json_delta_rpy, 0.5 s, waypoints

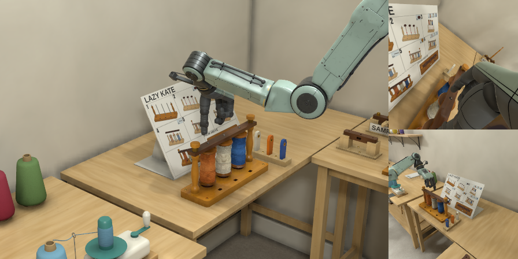R 602 155 223, 3 1 -100, 27 -96 -1, 54, tips 19 10 151, 27 106 153, 7 59 126, -13 48 80. Base. Camera -879 1332 1013, 74 -55 -39, -59 -80 1

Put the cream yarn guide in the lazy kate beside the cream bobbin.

{"arm": {"position": {"x": 0.2, "y": 0.0, "z": 0.0}, "grip": 0.71, "thumb": {"thumb_x": 0.0, "thumb_y": -22.6, "thumb_z": -3.4}, "index": {"index_x": -7.5, "index_y": 19.3, "index_z": -4.5}, "middle": {"middle_x": 1.0, "middle_y": -6.4, "middle_z": -36.2}, "ring": {"ring_x": 0.0, "ring_y": 0.0, "ring_z": 0.1}}}
